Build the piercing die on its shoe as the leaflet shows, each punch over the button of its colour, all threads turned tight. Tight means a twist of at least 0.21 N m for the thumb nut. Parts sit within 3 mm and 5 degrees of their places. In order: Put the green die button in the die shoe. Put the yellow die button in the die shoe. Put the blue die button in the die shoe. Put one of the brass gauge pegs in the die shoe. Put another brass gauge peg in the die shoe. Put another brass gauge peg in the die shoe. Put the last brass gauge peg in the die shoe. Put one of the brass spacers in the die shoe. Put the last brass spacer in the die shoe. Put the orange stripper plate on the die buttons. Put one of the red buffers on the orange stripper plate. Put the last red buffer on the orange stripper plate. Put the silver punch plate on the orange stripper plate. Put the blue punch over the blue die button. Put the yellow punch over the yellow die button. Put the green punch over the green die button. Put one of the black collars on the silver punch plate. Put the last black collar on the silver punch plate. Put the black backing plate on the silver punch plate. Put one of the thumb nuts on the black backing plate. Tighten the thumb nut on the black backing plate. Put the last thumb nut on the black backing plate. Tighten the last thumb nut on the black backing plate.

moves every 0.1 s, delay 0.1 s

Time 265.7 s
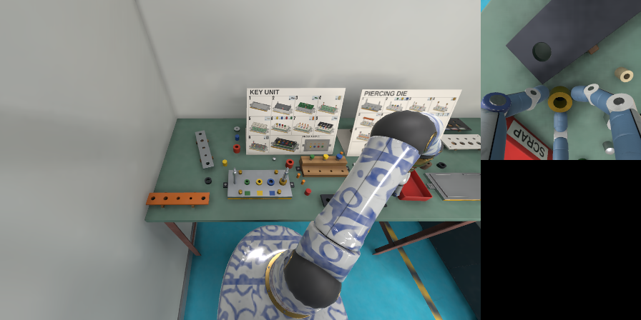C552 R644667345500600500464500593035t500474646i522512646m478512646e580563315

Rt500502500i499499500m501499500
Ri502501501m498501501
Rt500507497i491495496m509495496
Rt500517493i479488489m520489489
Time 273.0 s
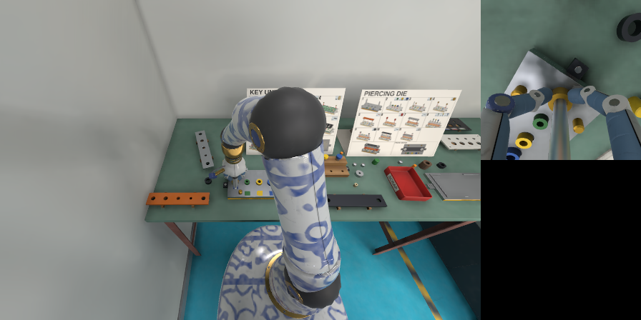C552 R494661350500600500491500600022t500480645i515509645m483509645e516540297

Rt500505498i493497497m507496497
Rt500499500i501500500m499500500
Rt500499500i501501500m499500500
Rt500498500i501501500m499501500
Rt500498500i501501500m499501500
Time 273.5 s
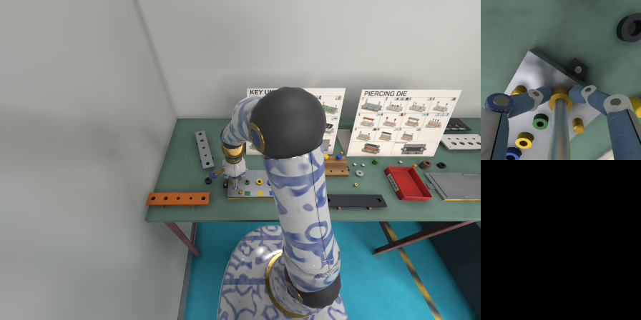C552 R494661350500600500491500600027t500478646i518510645m481511646e516540297

Rt500494500i506503500m495503500
Ri507504500m494503500
Rt500496501i506503501m495503501
Rt500498501i504502501
R500498500
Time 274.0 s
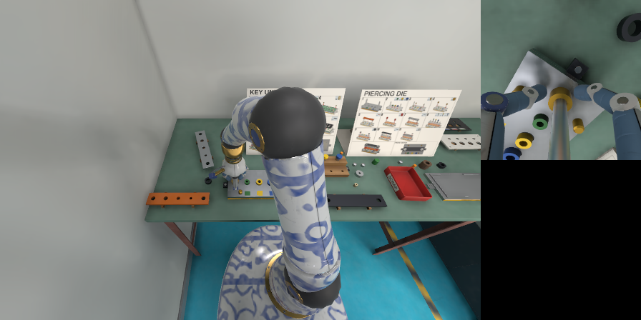C552 R494661350500600500491500600040t500472646i524514646m476514646e516540297

R500492500t500499500
R500483500
R500471500
R500460500
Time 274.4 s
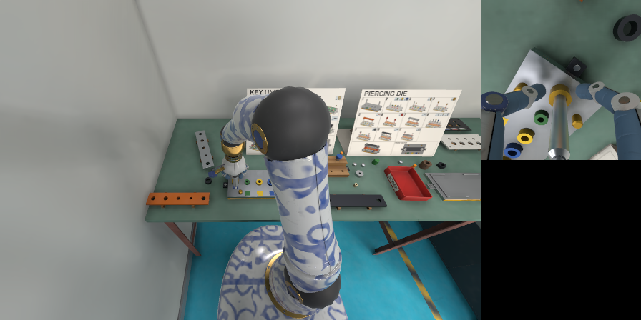C552 R494658350500600500491500600043t500470646i525515646m475514646e517539295

R500452500
R500450500499499500500t500497500i503502500m497502500
R498460499499493500500t500491500i508504500m492505500
R495475498499487499500t500487500i512507500m488507500
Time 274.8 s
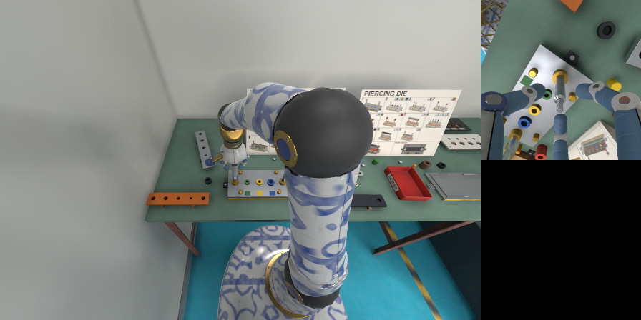C552 R494639350499600500490500600044t500469646i526515646m474515647e523534286

R492489497500483499500t500484500i515508500m486509500
R489496496500481500500t500486500i513507500m487508500
R487501495500481500500i508505500
R487502495499481500500m496502500
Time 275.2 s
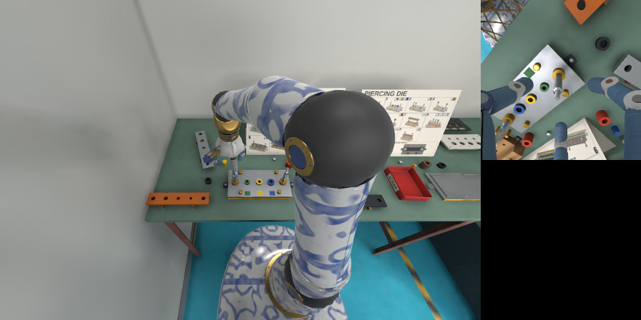C552 R491632349500600500468500595079t500452647i541523647m459524647e524533283

R487504495499481500500
R488504495500481500500
R487504495500480500500
R488504495500481501500
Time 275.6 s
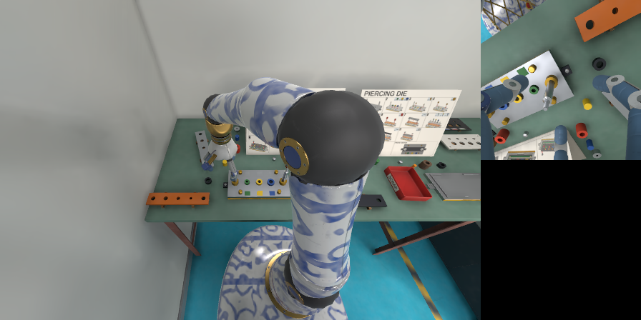C552 R486634346500600500444500583087t500448646i544526647m455526647e523534284

R488505496500481501500
R488506496500481500500
R488506495500481500500
R488506495500481500500
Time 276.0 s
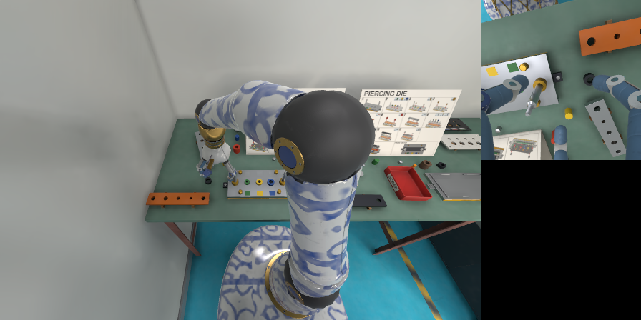C552 R481636345500600500423500564087t500448646i544526647m455526647e521534286

R488505495500481500500
R488505496500481500500
R488506496500481500500
R488506495500481500500
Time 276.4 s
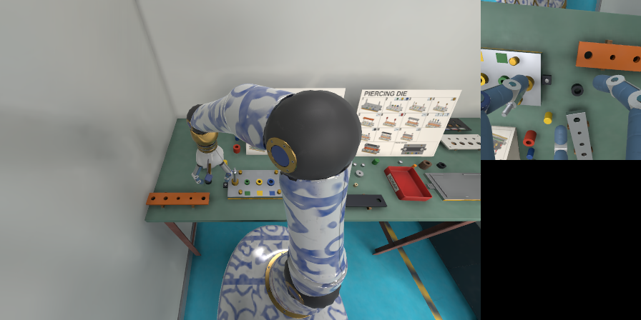C552 R476638343500600500408500540087t500448646i544526647m455526647e519535287

R488505495499481501500
R489505495499481501500
R489506496500481500500
R488506495500481500500
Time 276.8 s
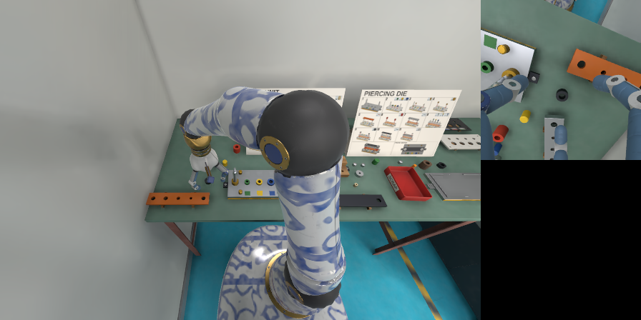C552 R471641341500600499401500513087t500448646i545526647m455526647e517536289

R488505495500481500500
R488505495500481500500
R488506496500481500500
R488506496500481500500e493503502
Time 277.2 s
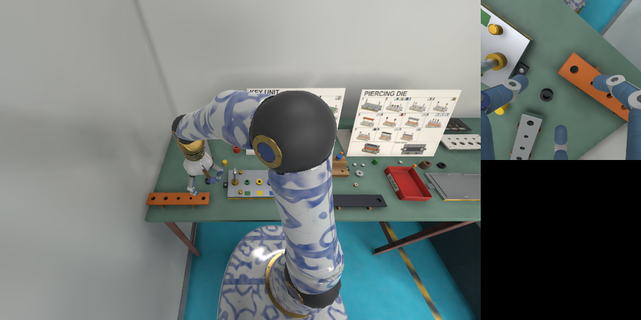C552 R466643339500600500401500485087t500448646i545526647m455526647e515538291

R489505495500481501500
R488505495500481501500
R489506496500481500500
R488506496500481500500
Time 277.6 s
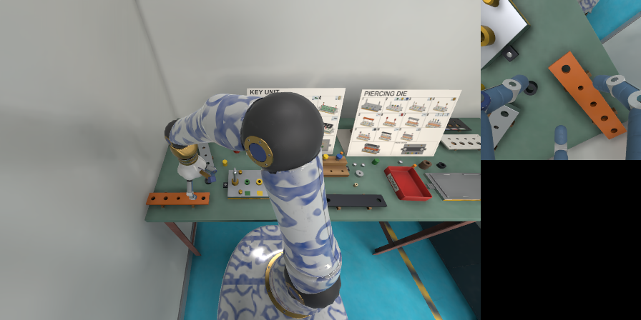C552 R461645337500600500409500459087t500448646i545526647m455526647e513539292

R488505495500481500500
R488505495500481500500
R488506495500481500500
R488506495500481500500
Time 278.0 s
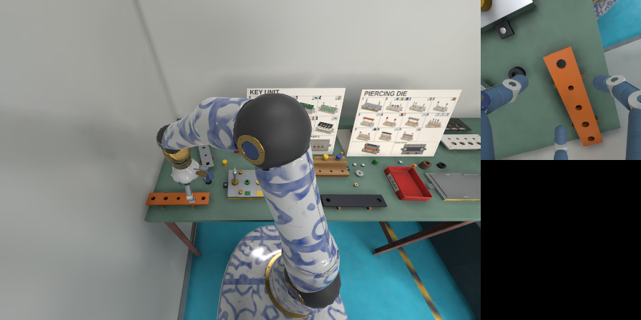C552 R456648335500600500424500435087t500448646i545526647m455526647e510541294

R488505496500481500500
R488505495500481501500
R489506495500482500500
R489505495500481500500
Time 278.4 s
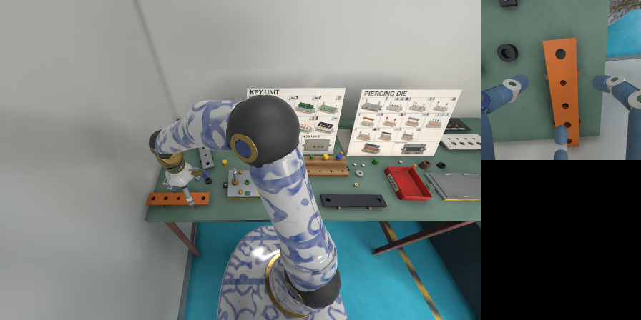C552 R451650333500600500445500417087t500448646i545526647m455526647e508543297

R488506495499481500500
R488506496499481501500
R488506496500481500500
R488505495500481500500
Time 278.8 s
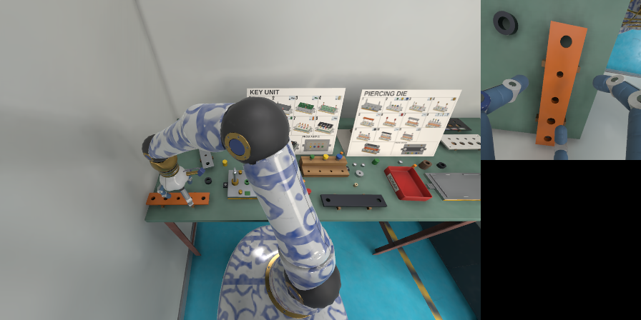C552 R446653331500600499469500405087t500448646i545526647m455526647e506545300

R489505495500483500500
R492504497500486501500
R494502498500490501500
R496501498500493500500
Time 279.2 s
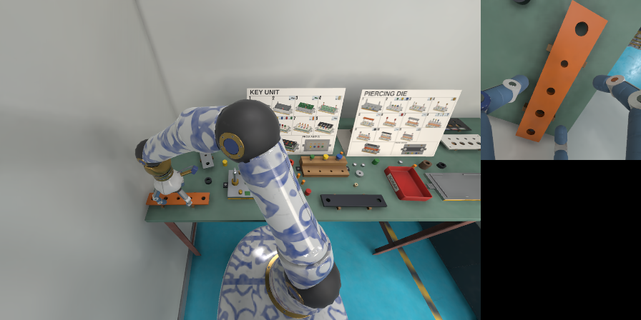C552 R441655329500600500493500400087t500448646i545526647m455526647e503548302

R498501499
hold
hold
hold
R499506500
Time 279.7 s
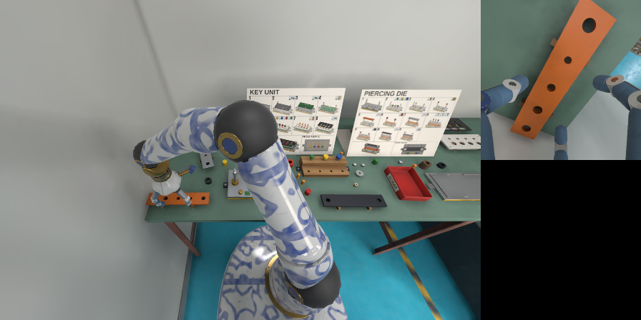C552 R440655329500600500500500400087t500448646i544526647m455526647e503548302

R497512500
R496516500
R496516500
R498515500
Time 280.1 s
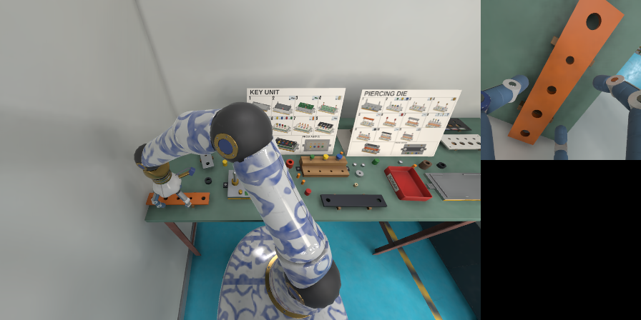C552 R439660329501600500499500400087t500448646i545526647m455526647e501550304

R499512500
R501509500
R500505500
R500503500
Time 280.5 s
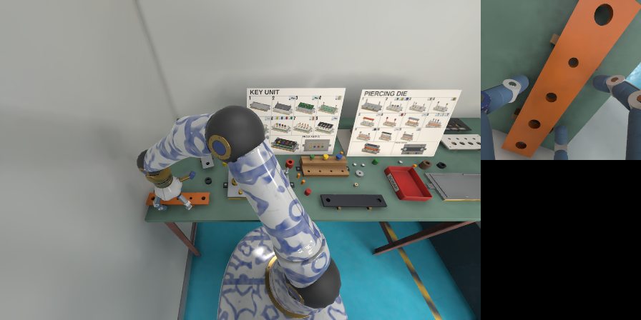C552 R438665329501600500500500400087t500448646i545526647m455526647e499553305

hold
hold
Rt500503500i498498500m502499500
Rt500509500i493496500m507496500
Rt500512500i490494500m510494500
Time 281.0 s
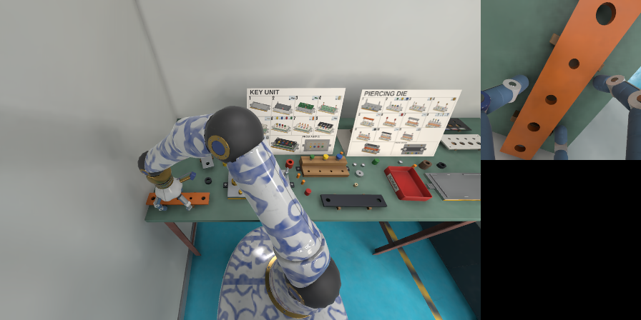C552 R438666329500600500499500400087t500449646i544526647m456526647e498553306

Rt500512500i490494500m510494500
Rt500499500i490494500m510494500
Ri493496500m511494500
Rt500506499i497498499m504497499
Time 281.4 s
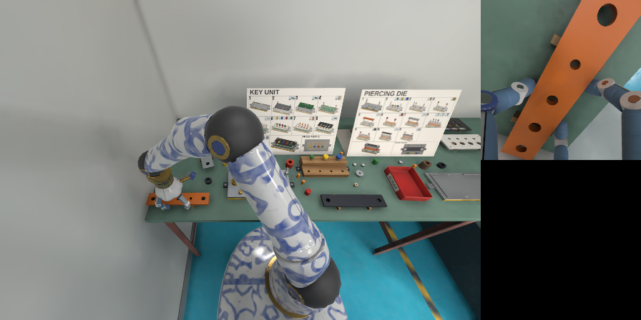C552 R438666329500600500499500400065t500457647i534520647m466520647e498553306

Rt500518497i489492496m510493496
Rt500527493i479486491m519487491
Rt500528491i476483488m522483488
Ri483483490m517482490
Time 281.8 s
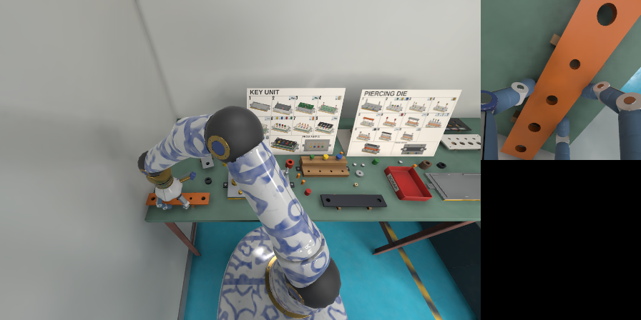C552 R438666329500600500499500400054t500458647i526519645m475519645e498553306

Rt500525492i490482493m510482493
Ri493482495m508482494
Rt500526492i494481495m507481494
hold
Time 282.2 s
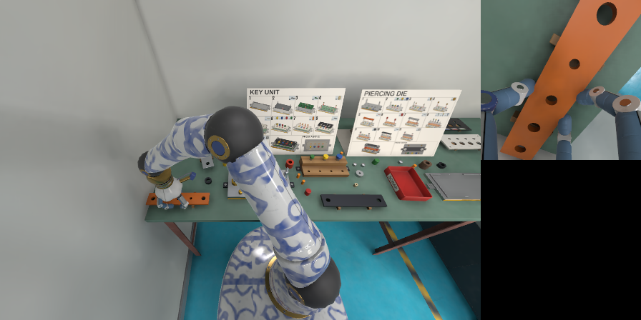C552 R438666329500600500499500400048t500458647i520517643m480517644e498553306

hold
Ri495481494m506481494
hold
R501498501i496480495m504480495
hold
Ri498480495m503480495
Ri485487491m516487491
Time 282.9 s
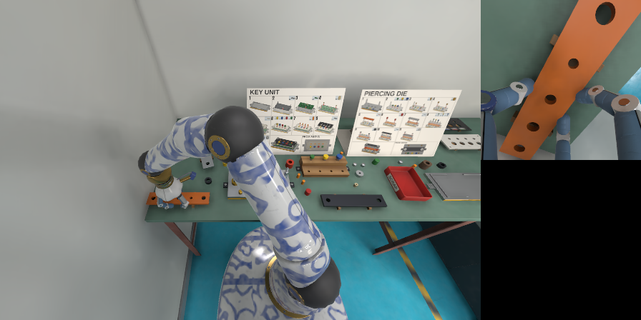C552 R439666329501600500500500400048t500457647i520516644m479516644e498553306

hold
R500496500e499498496
R500492499
R500483499i490485493m509485493
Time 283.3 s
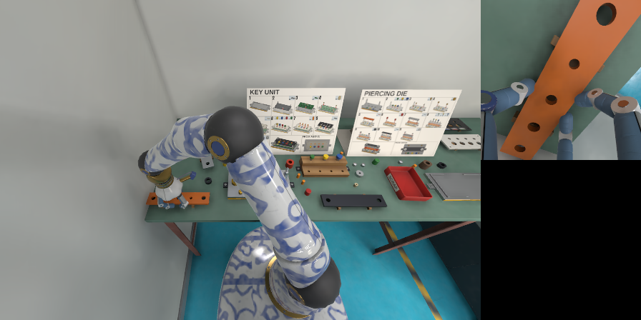C552 R439665329501600500499500400044t500458646i516517643m484517643e498553305

R501472500500502500500i490486493m511486493
R503466501500506500500
R506471502501513500500
R510479503501518500500
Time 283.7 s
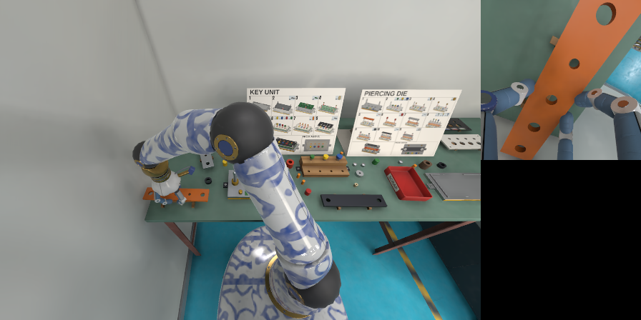C552 R439655329500600500494500400044t500458646i516518643m484518643e501549302

R513484504500520500500
R515485505500520500500
R517487505500520500500
R518488505501519500500
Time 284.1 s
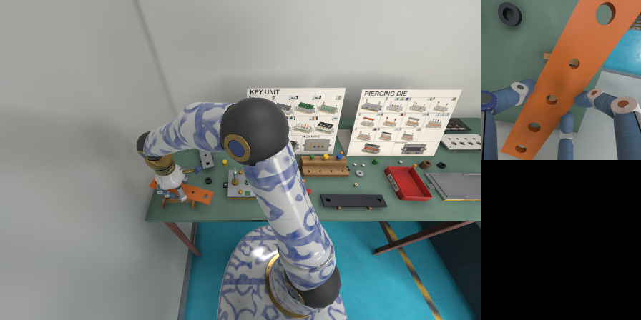C552 R445649331500600500466500406044t500458647i516518643m485518643e506545298

R518488505501519500500
R517489505500519500500
R518490505500520500500m509485493
R519489505500520499500
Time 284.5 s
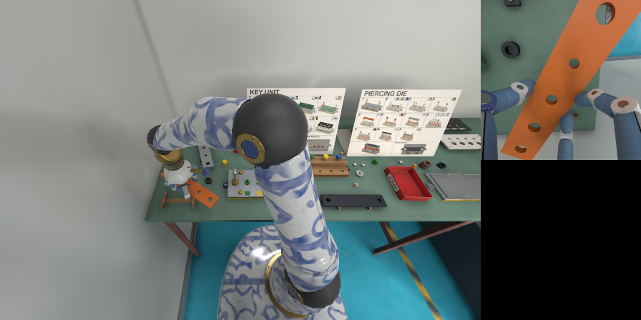C552 R452645333500600500441500419044t500458647i516518643m485518642e510541295

R519489505500519499500
R518490505500519500500
R518490505500520500500
R518490505500520499500
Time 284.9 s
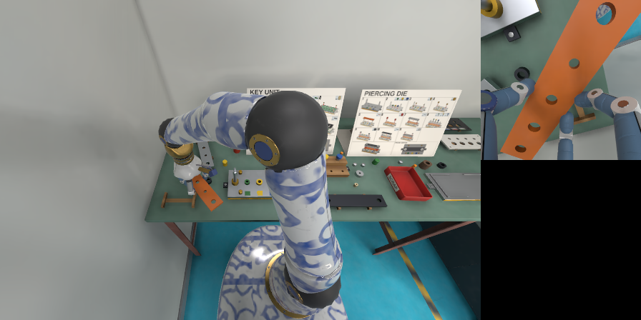C552 R460642335499600499421499439044t500458647i516518643m485518642e514538292

R518490506501519499500
R519490505501519499500
R519490505500519500500
R519491505500520500500
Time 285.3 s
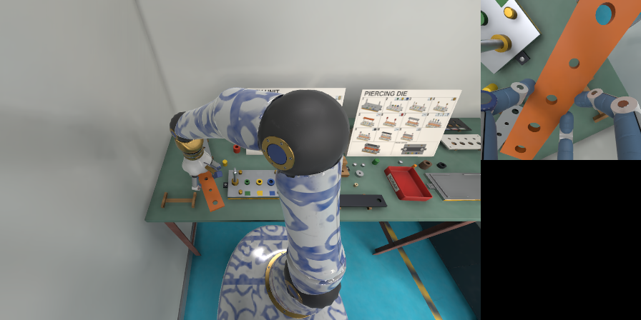C552 R467639337500600500407500464044t500458647i516517643m485518642e518536289

R519492505500520499500
R518491505500519499500
R518491506500519500500
R519492506500519500500
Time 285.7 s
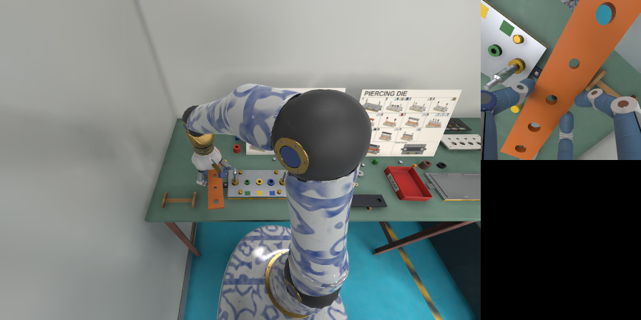C552 R475636340500600500400500492044t500458647i516517643m485518642e521534286

R519492505500519499500
R519492505500519499500
R519492505500520499500
R519493505500520499500
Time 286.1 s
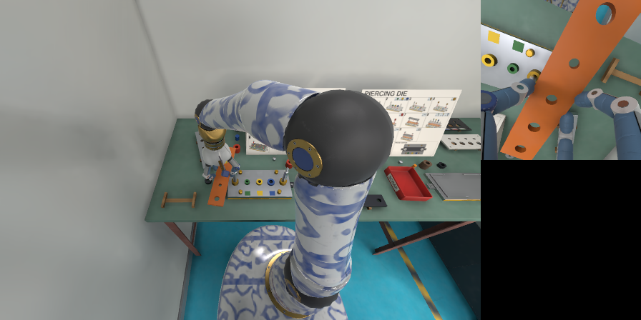C552 R483634342500600500402500520044t500458647i516517643m485518642e524533284

R519493506500519499500
R519493506500519499500m508484493
R520494505500519500500
R520494505500519500500
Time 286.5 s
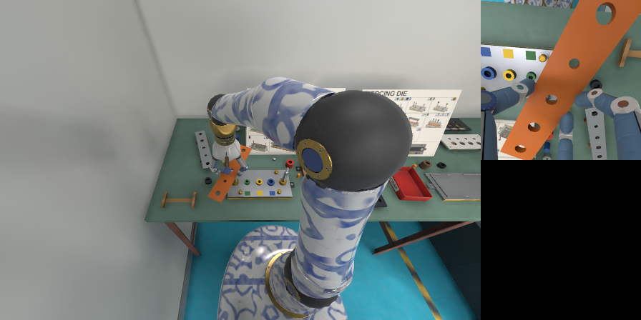C552 R491632345500600499411500546044t500458647i516517643m485518642e527532282

R519494505500520499500
R519494506500520499500
R519494506500519499500
R520495505500519500500
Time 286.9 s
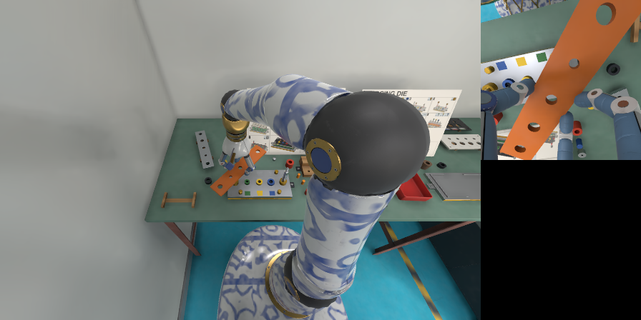C552 R499630347500600499428500570044t500458647i516517643m485517642e529532281

R519495505501519500500
R519495506500520499500
R519495506500520499500
R519496506500519500500
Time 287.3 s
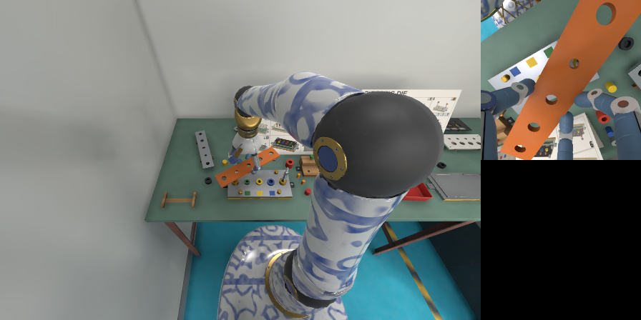C552 R507629349500600500451500587044t500458647i516517642m485517642e531531280

R520497505500519500500
R520498505500519499500
R519500505500519499500
R517502505500518500500
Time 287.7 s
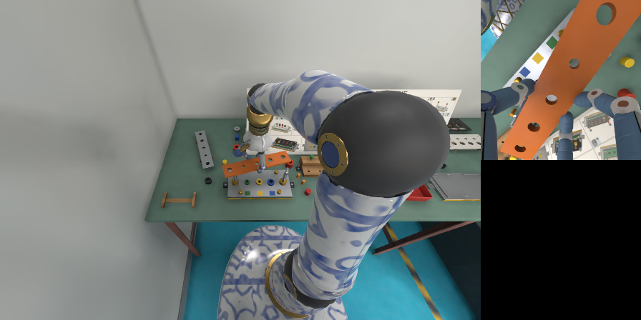C552 R515629352500600500477500597044t500458647i516517642m485517642e532531280

R514504504500516500500
R509505502500512500500
R504505500500508500500i490486493m510486493
R502504500500505500500
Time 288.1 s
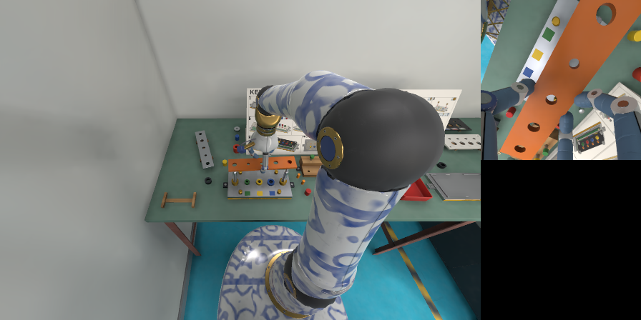C552 R520632353500600500497500600044t500458647i516517642m485517642e532532282

hold
hold
hold
hold
hold
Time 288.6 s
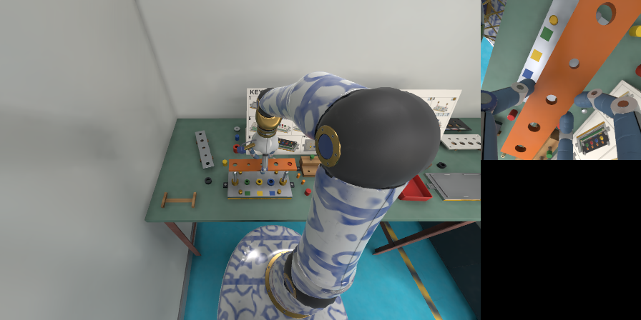C552 R520633353500600500501500600044t500458647i516518642m485518642e532532282

R500505500498500501500
R499512500497500502500
R499515500
R500512499
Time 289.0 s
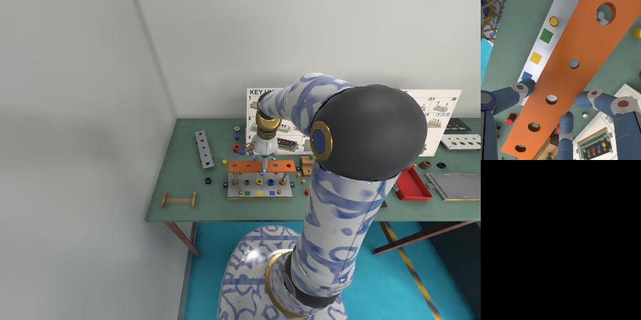C552 R520637353498600498500502600044t500458647i516518642m485518642e532533284

R500510499
R500508500
R500506500
R501506499
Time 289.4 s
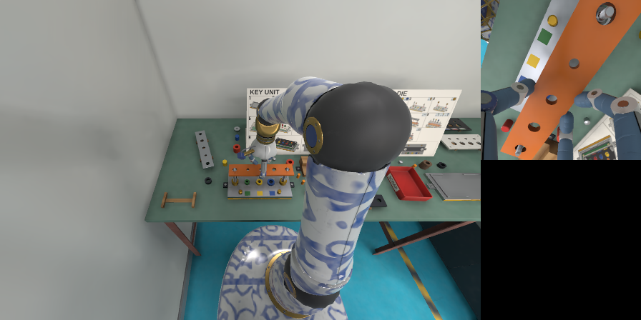C552 R520642353498600498500502600044t500458647i516518642m485518642e531534287

R501511499
R500517500e492505511
R500521500
R500521500
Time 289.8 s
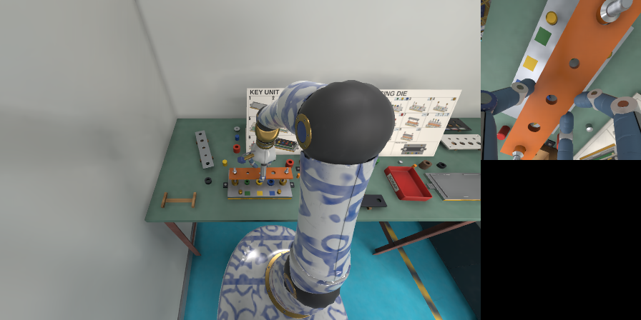C552 R520648353498600498501502600043t500458647i516518642m485518642e529535291

R500521500
R500520499
R500514500
R501508500
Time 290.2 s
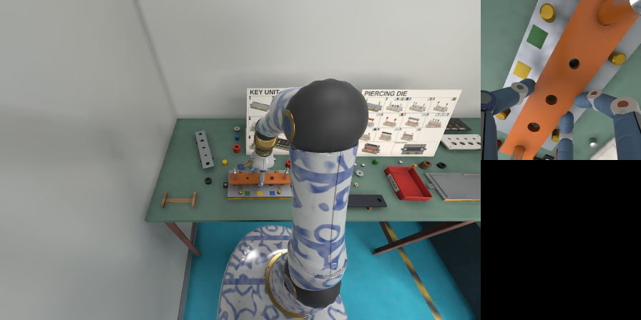C552 R520658353498600498501502600043t500458647i515518642m485518642e527537296

R500503500
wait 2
R500500499t500520495i492491495m507489495
Rt500507499i498496499m502496499
Rt500499500i501500500m499500500
R500500500t500499500i502500500m499500500
